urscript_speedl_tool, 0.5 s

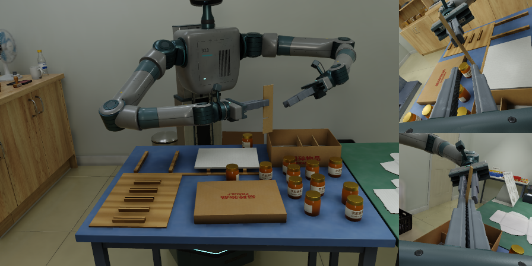R 228 352 1254, 91 0 42, 42 0 -91, 2. L 328 370 1288, -86 31 -39, -27 38 89, 20. Base. Camera 603, -2 35 94, 100 5 0

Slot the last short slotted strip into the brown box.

speedl(in_tool([0.000, 0.001, 0.000, 0.00, 0.00, 0.00]), a=5) # right
rq_move(255) # right
speedl(in_tool([0.040, 0.001, 0.025, 0.09, 0.41, -0.54]), a=5) # left
rq_move(215) # left
set_base([0.000, 0.000, 0.000])
